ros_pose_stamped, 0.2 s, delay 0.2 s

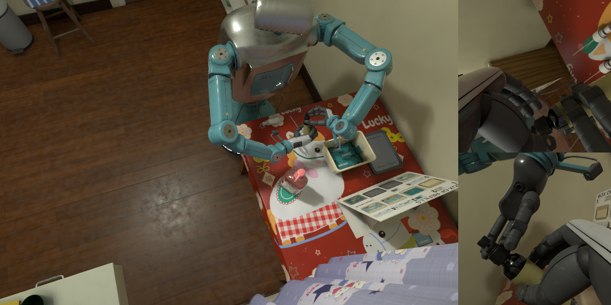R 413 72 856, -64 72 -28, 63 70 34, 30, tips 14 24 124, 21 68 126, 4 69 125. L 391 82 902, -55 -56 -62, 56 -80 21, 40, tips 15 -19 125, 21 -74 125, 4 -75 125. Base. Camera 834 -537 2061, -34 17 -93, 39 92 3
right_pose: {position: {x: 0.4127, y: 0.0722, z: 0.8559}, orientation: {x: -0.190, y: -0.777, z: -0.340, w: 0.494}}
right_gripper: {position: 0.0297}
right_thumb: {thumb_x: 0.0138, thumb_y: 0.0238, thumb_z: 0.1242}
right_index: {index_x: 0.0209, index_y: 0.0678, index_z: 0.1256}
right_middle: {middle_x: 0.0044, middle_y: 0.0693, middle_z: 0.1250}
left_pose: {position: {x: 0.3915, y: 0.0821, z: 0.9019}, orientation: {x: 0.870, y: 0.228, z: -0.377, w: 0.221}}
left_gripper: {position: 0.0400}
left_thumb: {thumb_x: 0.0148, thumb_y: -0.0193, thumb_z: 0.1246}
left_index: {index_x: 0.0210, index_y: -0.0742, index_z: 0.1254}
left_middle: {middle_x: 0.0037, middle_y: -0.0745, middle_z: 0.1253}
base: {forward: 0.0000, left: 0.0000, turn_left: 0.000}

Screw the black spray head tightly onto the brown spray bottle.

right_pose: {position: {x: 0.4115, y: 0.0728, z: 0.8558}, orientation: {x: -0.243, y: -0.736, z: -0.426, w: 0.467}}
right_gripper: {position: 0.0145}
right_thumb: {thumb_x: 0.0172, thumb_y: 0.0444, thumb_z: 0.1183}
right_index: {index_x: 0.0202, index_y: 0.0526, index_z: 0.1212}
right_middle: {middle_x: 0.0040, middle_y: 0.0635, middle_z: 0.1231}
left_pose: {position: {x: 0.3908, y: 0.0837, z: 0.9015}, orientation: {x: 0.818, y: 0.318, z: -0.353, w: 0.323}}
left_gripper: {position: 0.0401}
left_thumb: {thumb_x: 0.0150, thumb_y: -0.0194, thumb_z: 0.1246}
left_index: {index_x: 0.0209, index_y: -0.0742, index_z: 0.1254}
left_middle: {middle_x: 0.0037, middle_y: -0.0742, middle_z: 0.1253}
base: {forward: -0.0001, left: -0.0001, turn_left: 0.000}
